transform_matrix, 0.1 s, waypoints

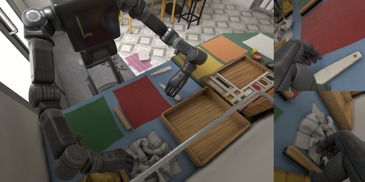R 666 -186 55, 34 -1 -94, 4 100 0, 40, tips 15 19 124, 21 75 125, 4 74 125, -12 75 122, -27 77 109. L 472 247 39, -1 0 -100, -15 99 0, 55, tips 15 -12 124, 21 -82 125, 4 -82 125, -12 -83 122, -28 -84 109. Base. Camera 754 -146 663, -50 28 -82, 52 86 -2
right matrix: -0.941 0.036 0.335 0.666 0.035 0.999 -0.010 -0.186 -0.336 0.002 -0.942 0.055; gripper: 0.040; thumb: 0.015 0.019 0.124; index: 0.021 0.075 0.125; middle: 0.004 0.074 0.125; ring: -0.012 0.075 0.122; little: -0.027 0.077 0.109
left matrix: -0.989 -0.151 -0.011 0.472 -0.151 0.989 0.001 0.247 0.011 0.003 -1.000 0.039; gripper: 0.055; thumb: 0.015 -0.012 0.124; index: 0.021 -0.082 0.125; middle: 0.004 -0.082 0.125; ring: -0.012 -0.083 0.122; little: -0.028 -0.084 0.109
base: 0.000 0.000 0.000

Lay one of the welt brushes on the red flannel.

right matrix: -0.941 0.050 0.336 0.675 0.047 0.999 -0.018 -0.187 -0.336 -0.001 -0.942 0.032; index: 0.021 0.074 0.125; middle: 0.004 0.075 0.125; ring: -0.012 0.074 0.122
left matrix: -0.987 -0.159 -0.009 0.472 -0.159 0.987 0.003 0.246 0.008 0.004 -1.000 0.019; index: 0.021 -0.082 0.126; little: -0.028 -0.085 0.109
base: 0.000 -0.001 0.000
